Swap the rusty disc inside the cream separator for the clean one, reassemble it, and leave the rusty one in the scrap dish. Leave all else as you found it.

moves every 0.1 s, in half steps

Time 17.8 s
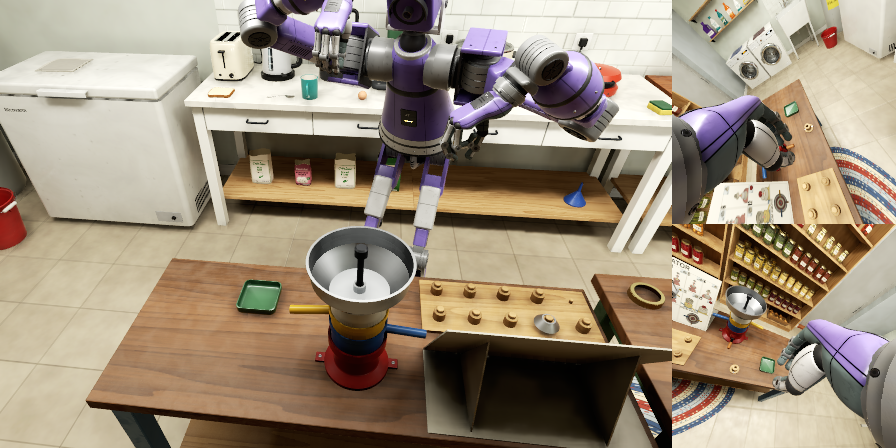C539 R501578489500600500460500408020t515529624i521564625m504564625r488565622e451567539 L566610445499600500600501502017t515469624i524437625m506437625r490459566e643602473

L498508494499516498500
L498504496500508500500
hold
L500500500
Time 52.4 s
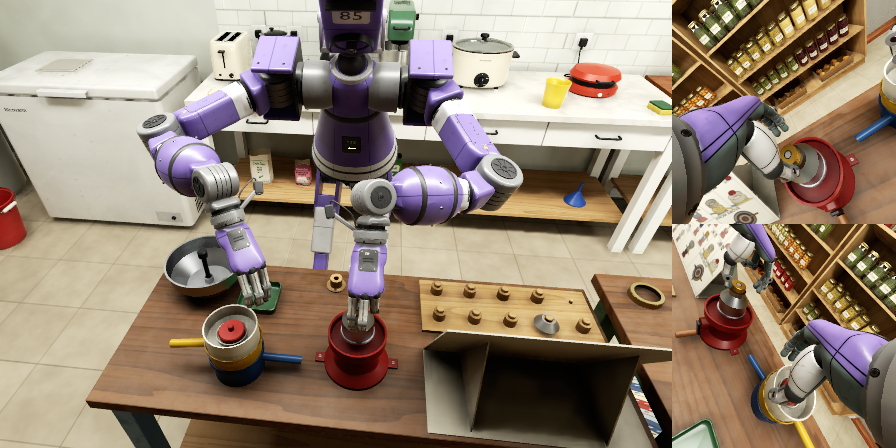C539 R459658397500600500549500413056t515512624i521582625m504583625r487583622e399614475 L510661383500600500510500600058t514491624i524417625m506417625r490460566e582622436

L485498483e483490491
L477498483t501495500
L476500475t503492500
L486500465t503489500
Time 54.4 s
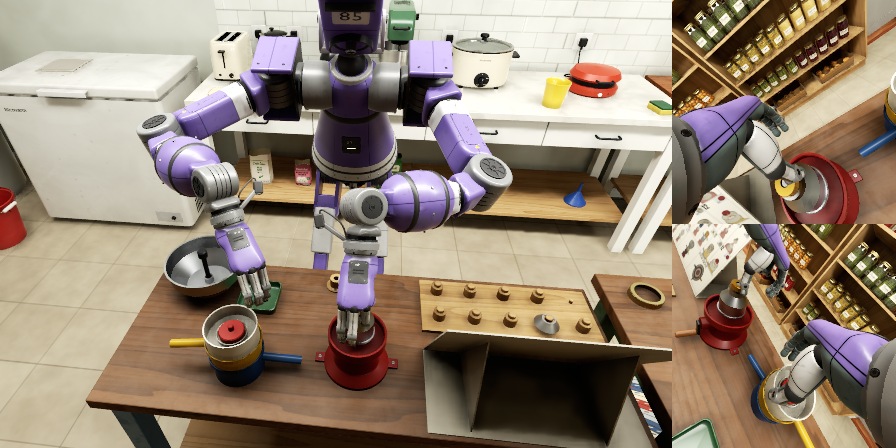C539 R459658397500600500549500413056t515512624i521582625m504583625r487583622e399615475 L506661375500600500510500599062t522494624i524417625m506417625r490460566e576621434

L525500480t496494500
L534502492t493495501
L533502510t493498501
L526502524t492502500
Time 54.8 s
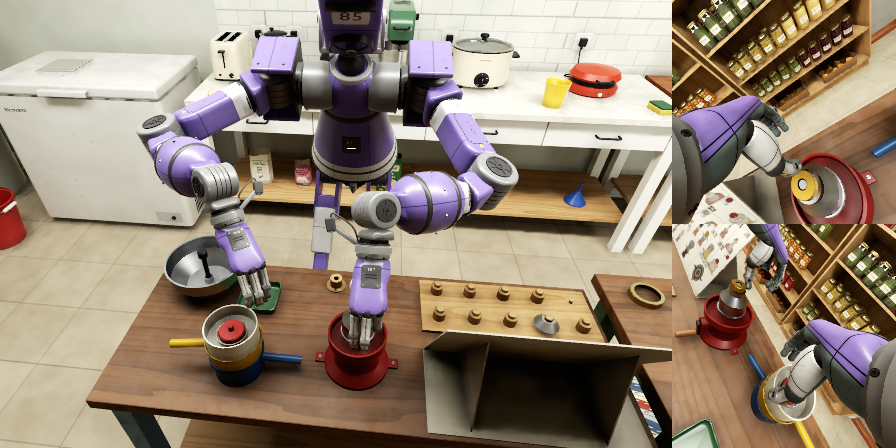C539 R459658397500600500549500413056t515512624i521582625m504583625r487583622e399615475 L511660373499600500510500600050t520483625i524417625m506417625r490460566e580621435

L514504533t493506500
L500504538t495510500
L484502535t499512500
L471502526t503512500e488498495
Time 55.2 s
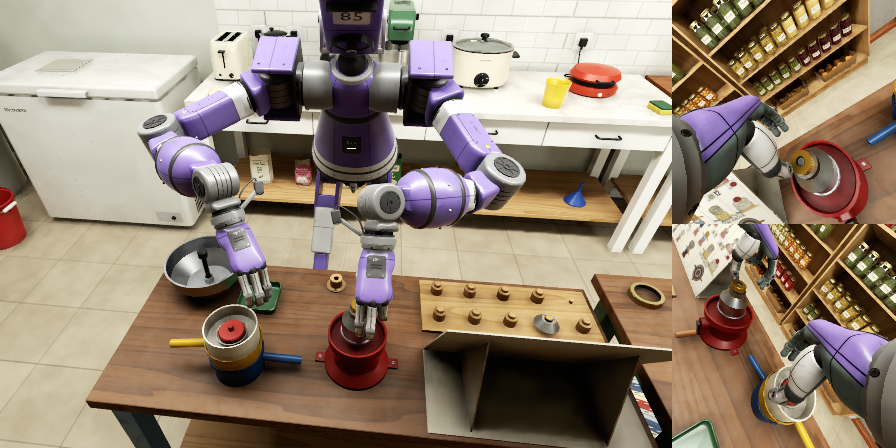C539 R459658397500600500549500413056t515512624i521582625m504583625r487583622e399615475 L513660379500600500510500600054t507486624i524417625m506417625r490460566e583622436

L463500512t507509500
L464500496t510503501
L471500480t510498501
L482500467t508494501
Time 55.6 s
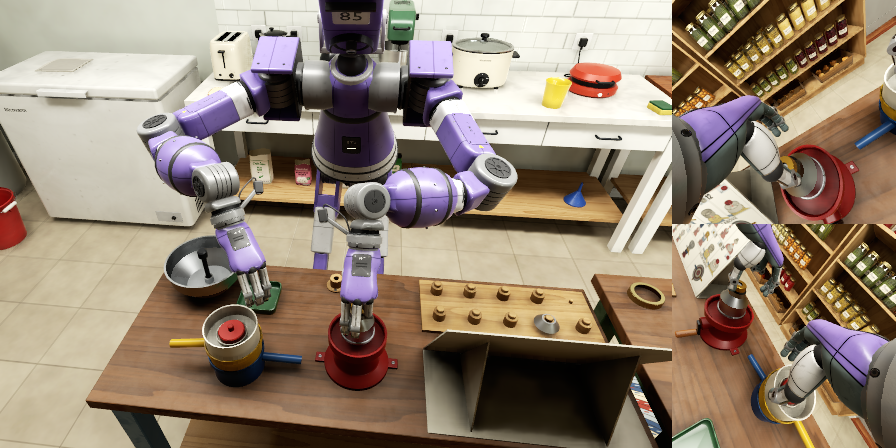C539 R459658397500600500549500413056t515512624i521582625m504583625r487583622e399615475 L507661380500600500510500599067t513499624i524417625m506417625r490460566e578621434

L500498464t504490501
L514498467t500488500
L525500478t497488500
L534500492t494492500
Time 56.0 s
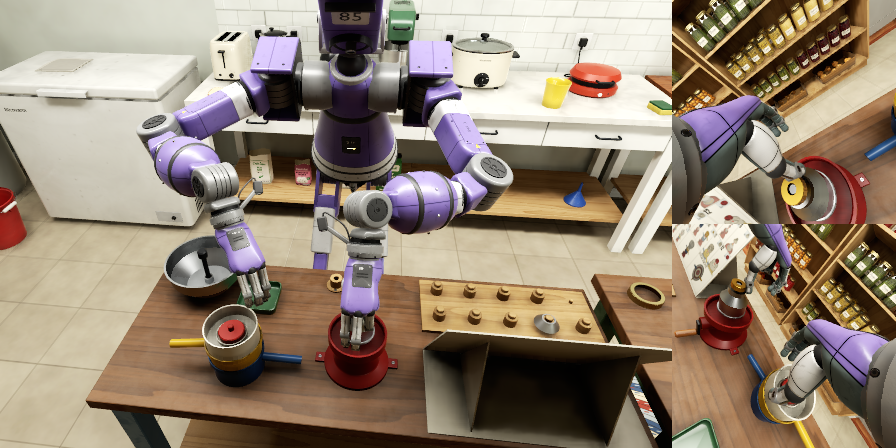C539 R458658397500600500549500413056t515512624i521582625m504583625r487583622e399615475 L508660372500600500510500600057t523489624i524417625m506417625r490460566e577620434

L533502510t492496500
L525502522t492500500
L514502533t493505500
L500502538t495509500
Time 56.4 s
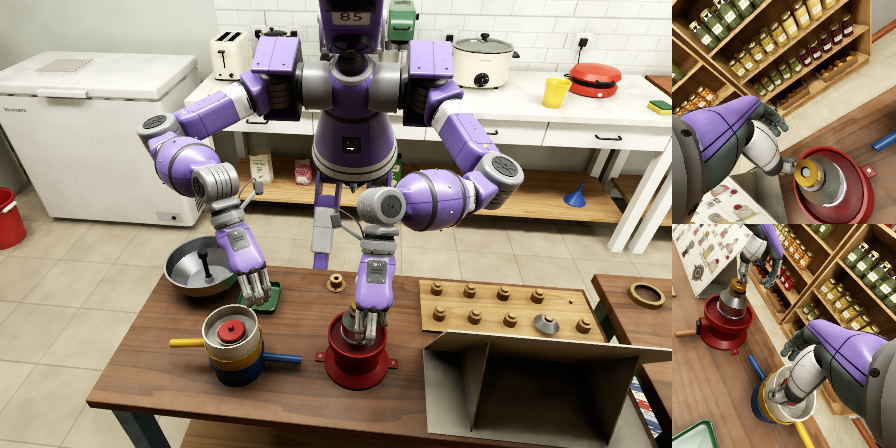C539 R459658396500600500549500413056t515512624i521582625m504583625r487583622e399615475 L514660376500600500510500600046t514479624i524417625m506417625r490460566e583621436

L484504535t498512500e502500502
L472502528t502513501
L463500512t507512501
L462500496t511506501
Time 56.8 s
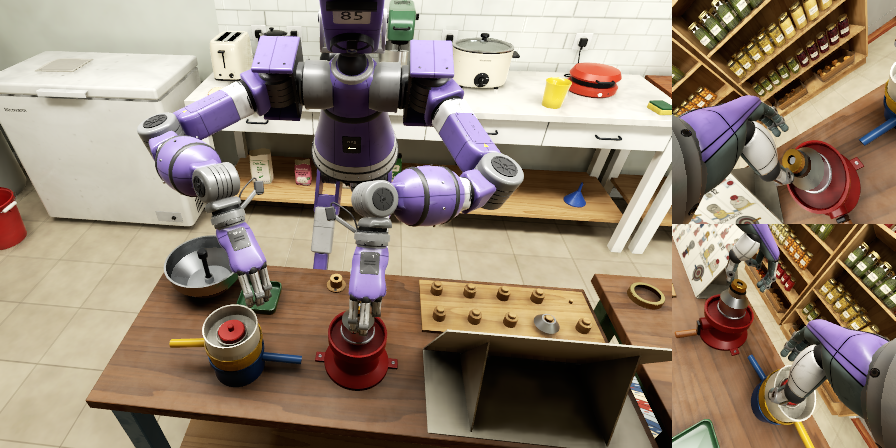C539 R459658397500600500549500413056t515512624i521582625m504583625r487583622e399615475 L510660381500600500510500599063t505495623i524417625m506417625r490460566e581621435

L471500480t513499501
L484500469t511493501
L500500464t505490501
L514500467t501489500
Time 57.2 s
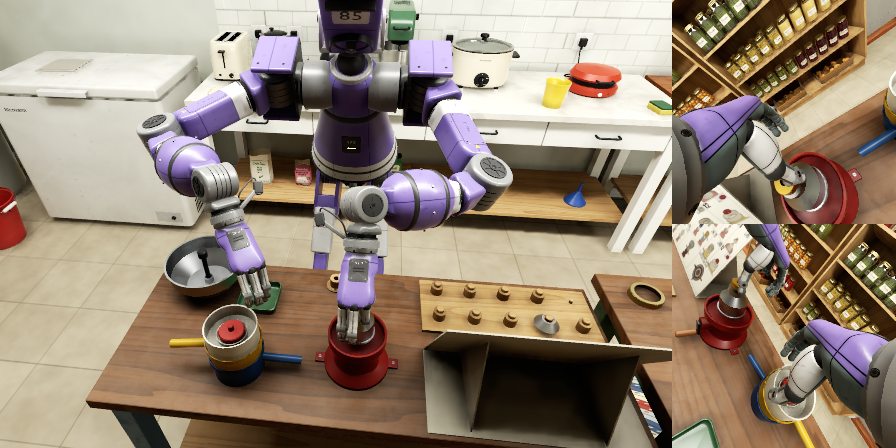C539 R458658397500600500549500413056t515512624i521582625m504583625r487583622e399615475 L506660375500600501510499599065t522497624i524417625m506417625r490460566e576621434

L525500478t497489500
L534500492t494492500
L533500508t492496500
L525502522t490500500
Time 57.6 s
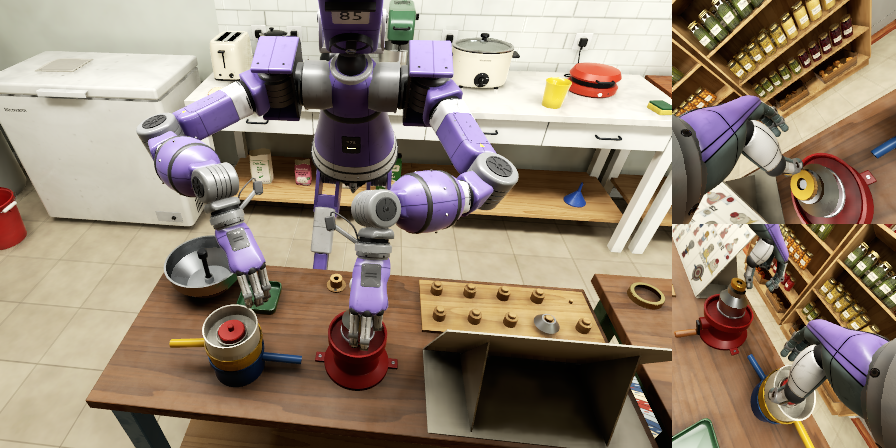C539 R459658397500600500549500413056t515512624i521582625m504583625r487583622e399615475 L511660373499600500510500600050t521482624i524417625m506417625r490460566e580620435

L514502533t491505500
L500504538t493509500e516500505
L484504535t498512500
L474502528t502513501
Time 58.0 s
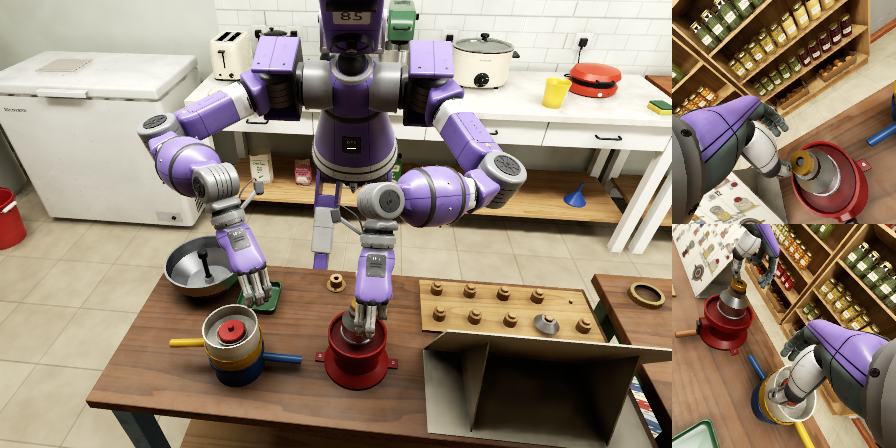C539 R459658397500600500549500413056t515512624i521582625m504583625r487583622e399615475 L513660379500600500510500600051t507483623i524417625m506417625r490460566e584621436

L465500512t507511501
L462500496t510506501
L471500480t512499501
L482500467t511493501
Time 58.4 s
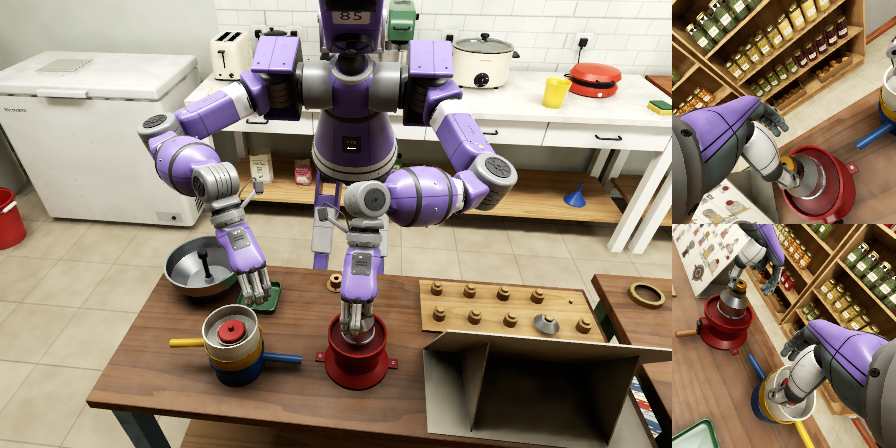C539 R459658397500600500549500413056t515512624i521582625m504583625r487583622e399615475 L506660379500600501510499599068t514500624i524417625m506417625r490460566e578621434

L500500464t506490501
L514500467t501488500
L527500478t497489500
L532500492t494492500
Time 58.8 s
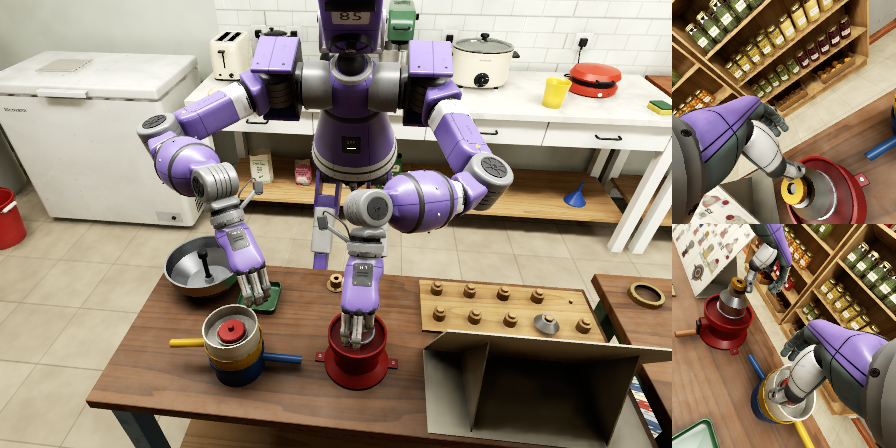C539 R458658397500600500549500413056t515512624i521582625m504583625r487583622e399615475 L508659373500600500510500600057t523489624i524417625m506417625r490460566e577620434

L533502508t492496500
L527502522t491500500
L514502533t493504500
L500502536t497507500e516498505
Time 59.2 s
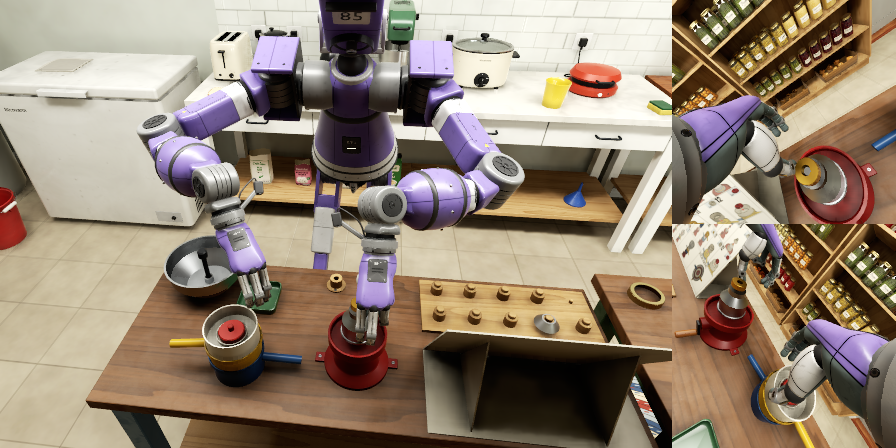C539 R459658397500600500549500413056t515512624i521582625m504583625r487583622e399615475 L514659376500600500510500600050t512482624i524417625m506417625r490460566e583621436

L495500524t500507500
L495500510t504507501
Lt506504501
Lt506502501
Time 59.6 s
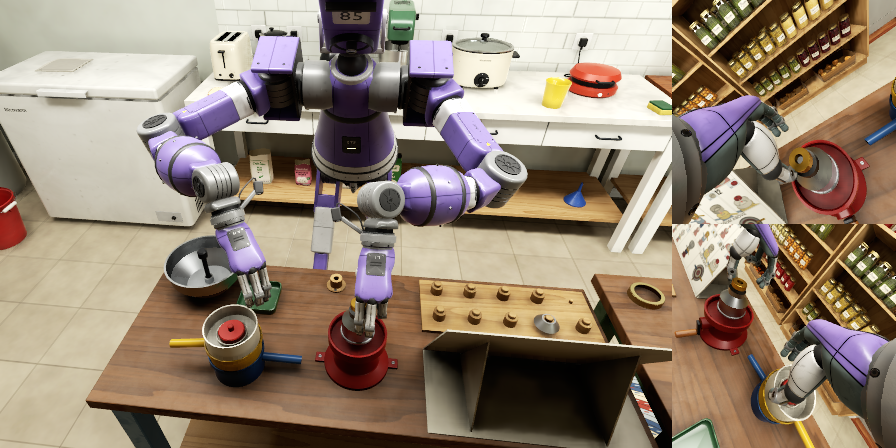C539 R459658397500600500549500413056t515512624i521582625m504583625r487583622e399615475 L513660379500600500510500599059t510491624i524417625m506417625r490460566e584620436

L498500500t506499500
L490500505t506497500
L479500513t506496500
L471500510t506494500
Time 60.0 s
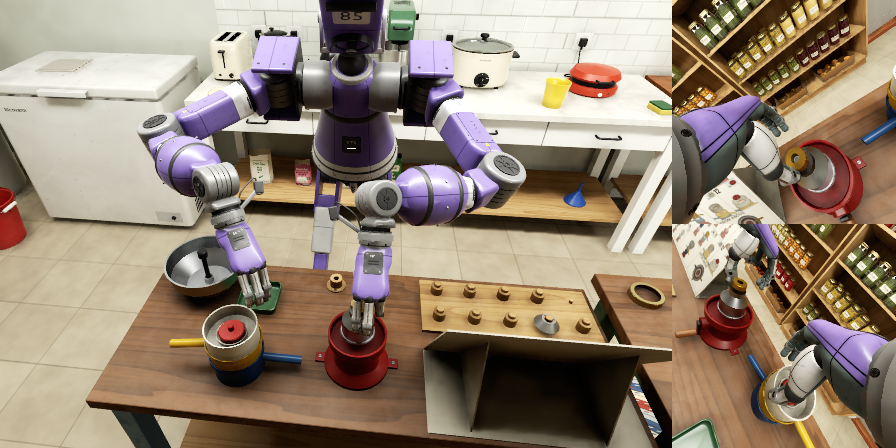C539 R459658397500600500549500413056t515512624i521582625m504583625r487583622e399615475 L511660381500600500510500599063t514495624i524417625m506417625r490460566e583621436

L468500496t504493500
L475498481t502492500
L484498471t499492500
L496500466t497493500
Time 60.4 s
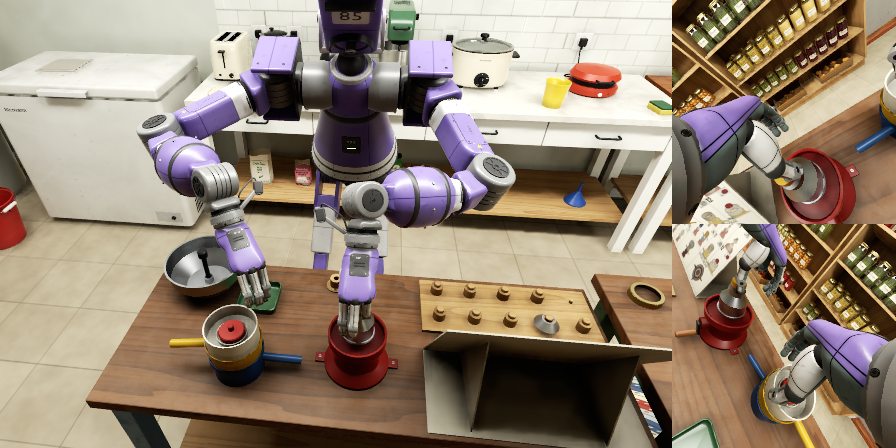C539 R459658397500600500549500413056t515512624i521582625m504583625r487583622e399615475 L506659378500600500510500599057t521489624i524417625m506417625r490460566e577621434

L508500465t495495500
L523500475t495498500
L529500488t497502500
L530500504t498504500
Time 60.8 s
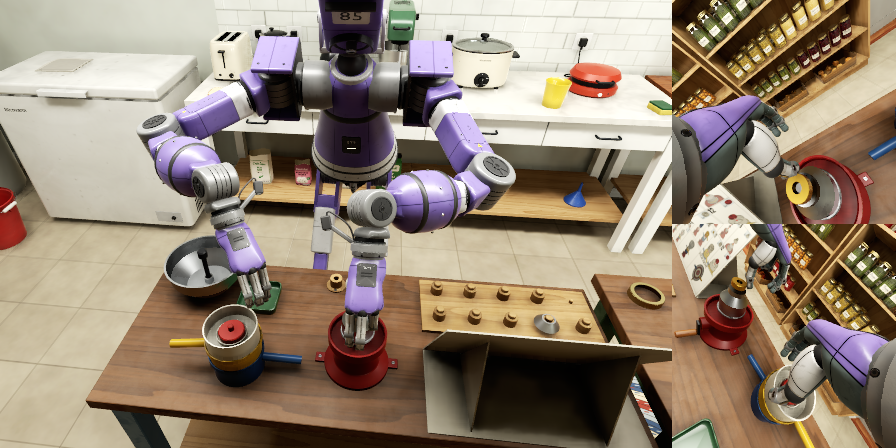C539 R459658397500600500549500413056t515512624i521582625m504583625r487583622e399615475 L510659372500600500510500600053t516485624i524417625m506417625r490460566e578620434

L525500519t499504500
L516500529t500506500
L502500536t502507500e518498507
L488500535t503507500
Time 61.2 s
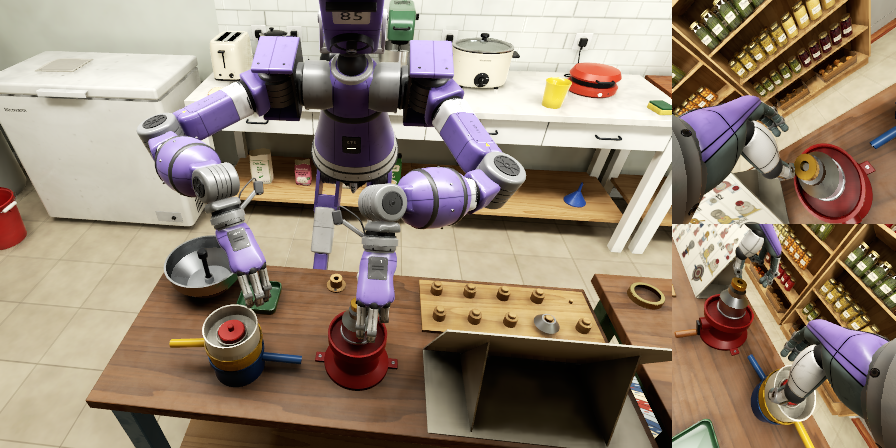C539 R459658397500600500549500413056t515512624i521582625m504583625r487583622e399614475 L514659377500600500510500599055t511487624i524417625m506417625r490460566e584620436

L476500528t506506501
L475502524t507501501
L489500523t505498501
L499500524t502497500
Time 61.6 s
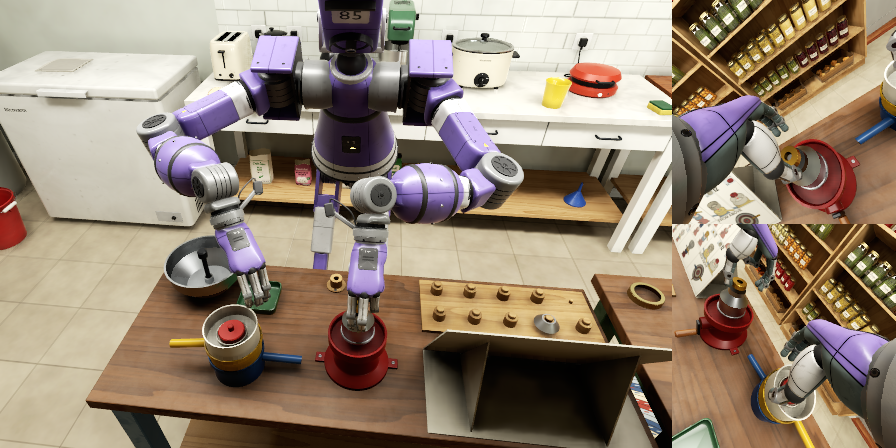C539 R458658397500600500549500413056t515512624i521582625m504583625r487583622e399614475 L510659383500600500510500599061t517493625i524417625m506417625r490460566e583621436

L503498522t499497500
L501498516t498497500
hold
hold
